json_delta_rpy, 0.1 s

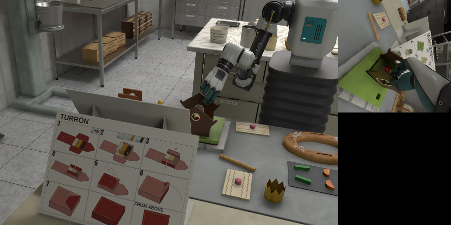R 443 -346 141, 2 -45 -89, 99 14 -5, 3, tips 15 38 125, 24 56 126, 6 55 125, -10 43 56, -22 42 51. Base. Camera 1674 -39 730, -83 -31 -46, -38 92 5

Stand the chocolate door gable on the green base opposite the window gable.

{"arm": {"position": {"x": 0.0, "y": 0.2, "z": 0.7}, "rotation": {"roll": -0.5, "pitch": 0.0, "yaw": 0.0}, "grip": 0.00}}
